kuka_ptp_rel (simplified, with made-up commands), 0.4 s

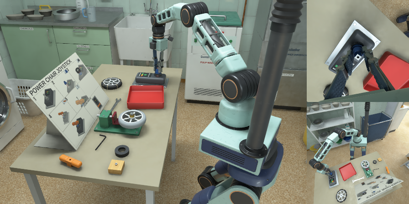R joints 26 53 -5 58 5 69 -108, 600 -303 99, 1 2 -100, -98 21 -1, 26. Torso joints 323. Base. Camera -188 846 712, 50 -69 -52, -82 -58 -2

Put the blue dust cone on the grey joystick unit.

PTP_REL {A1 0.02, A2 0.50, A3 0.09, A4 0.56, A5 -0.01, A6 -1.07, A7 -0.02}
GRIP(20.7)
